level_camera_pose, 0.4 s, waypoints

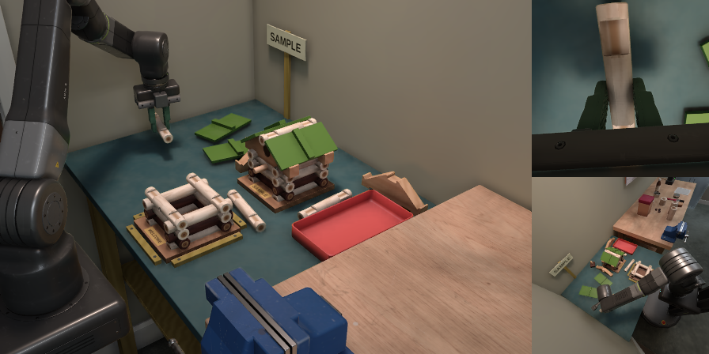R -291 671 1356, -3 100 7, 91 0 42, 25. Base. Camera 743, -1 52 85, 100 1 0
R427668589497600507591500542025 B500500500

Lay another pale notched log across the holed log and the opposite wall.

R438661558500600507600500500000
